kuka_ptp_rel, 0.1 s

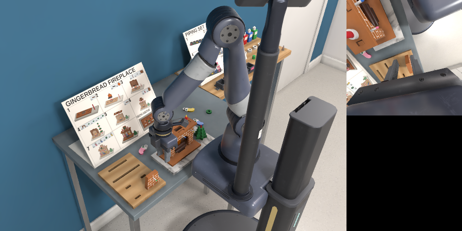R joints -54 22 119 -1 39 -30, 235 239 133, 0 -1 -100, -100 9 0, 34. Torso joints 593. Base. Camera -425 840 1060, 55 -54 -63, -70 -71 0

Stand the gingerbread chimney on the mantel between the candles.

PTP_REL {A1 -1.17, A2 1.94, A3 -1.51, A4 0.25, A5 -0.61, A6 -0.73}
